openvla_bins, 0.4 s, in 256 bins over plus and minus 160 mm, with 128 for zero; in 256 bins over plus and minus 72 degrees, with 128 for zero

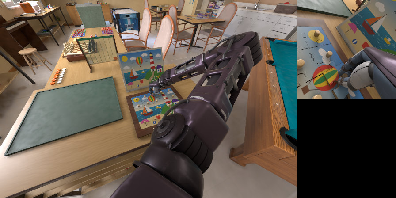R 30 -36 672, -2 68 73, -71 -52 47, 4, tips 13 29 105, 20 43 105, 5 48 105, -8 35 51, -18 34 46. Base. Head -60 48. Camera 510, 0 -67 -74

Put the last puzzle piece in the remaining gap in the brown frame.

128 127 126 127 128 130 0 128 128 128 128 128 128 128 128 128 128 128 128 128 128 128 128 128 128 128 128
